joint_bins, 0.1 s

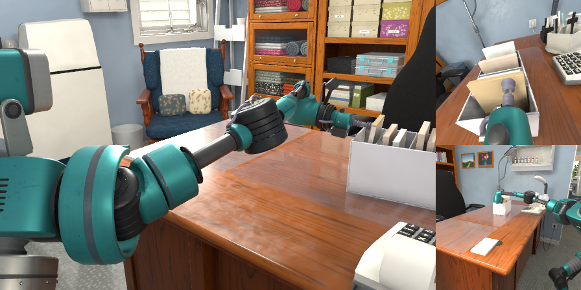R joints 157 56 -130 39 -152 99 88, 422 -713 167, -52 -85 -12, -85 52 0, 0. Torso joints 206. Camera -430 -375 427, 94 4 -33, 3 -100 -4

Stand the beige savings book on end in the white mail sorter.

127 129 127 131 128 129 129 0 128
